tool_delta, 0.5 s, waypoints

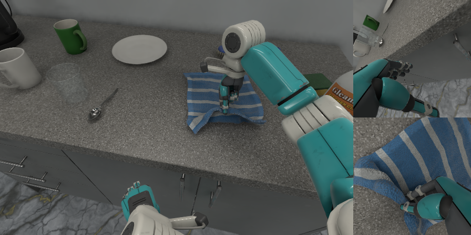R 114 332 300, -4 73 -68, 4 69 73, 0, tips 8 24 83, 12 35 83, 1 34 83, -7 28 37, -14 28 34. L -50 370 90, 0 100 0, 41 0 -91, 63, tips 10 8 81, 14 -69 82, 3 -70 83, -8 -70 80, -19 -69 68. Camera 1285, 0 77 64, 100 0 0

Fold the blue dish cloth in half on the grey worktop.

R500543441489500500499t504523490i500489496m503491495r500499501l500500500 L500500500
